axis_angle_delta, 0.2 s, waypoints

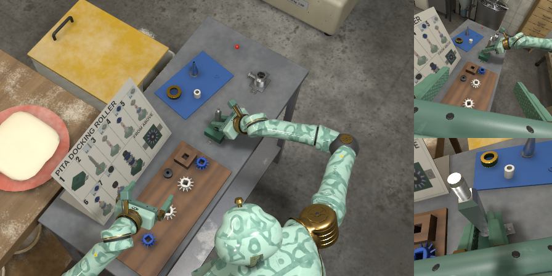R 609 -247 82, 68 32 -66, 42 -91 0, 16. L 395 118 355, 50 -71 -50, -80 -60 5, 110. Base. Camera -189 287 1910, 37 -23 -90, -53 -85 0

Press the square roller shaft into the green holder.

right position: 0.0 0.0 0.1; rotation: -0.16 -0.86 -0.48 0.1; gripper: 0.0
left position: 0.0 0.0 0.0
base: 0.0 0.0 0.0
